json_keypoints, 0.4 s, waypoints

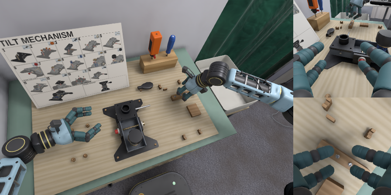R 545 -177 63, 32 18 -93, 56 -83 3, 24, tips 19 -19 109, 19 21 110, -19 20 110, -19 -21 110. L 492 247 126, 24 -94 -22, -97 -25 -1, 59, tips 19 38 131, 19 -38 131, -19 -37 132, -19 38 131. Base. Camera 253 182 692, 42 -25 -87, -33 -94 11
{"right": {"points": [507.0, -198.7, 174.6, 532.9, -158.8, 62.3, 557.4, -195.0, 63.6], "thumb": [18.5, -18.6, 109.5], "index": [18.6, 21.3, 109.8], "middle": [-18.6, 20.2, 109.6], "ring": [-18.6, -20.7, 109.9]}, "left": {"points": [462.7, 360.2, 152.1, 453.4, 237.1, 125.3, 530.2, 256.6, 125.9], "thumb": [18.8, 37.5, 131.2], "index": [18.6, -38.0, 131.3], "middle": [-18.6, -37.4, 131.6], "ring": [-18.6, 38.1, 130.8]}, "base": [0.0, 0.0, 0.000]}

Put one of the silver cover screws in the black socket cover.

{"right": {"points": [504.5, -251.1, 161.2, 542.8, -216.8, 51.6, 555.9, -246.3, 51.7], "thumb": [18.5, -14.4, 109.0], "index": [18.6, 14.4, 108.6], "middle": [-18.6, 14.8, 109.1], "ring": [-18.6, -13.8, 108.6]}, "left": {"points": [462.8, 359.8, 152.1, 453.4, 236.7, 125.3, 530.4, 256.3, 125.8], "thumb": [18.8, 37.7, 131.2], "index": [18.6, -38.5, 131.2], "middle": [-18.6, -37.7, 131.6], "ring": [-18.6, 38.3, 131.6]}, "base": [0.0, -0.1, 0.000]}
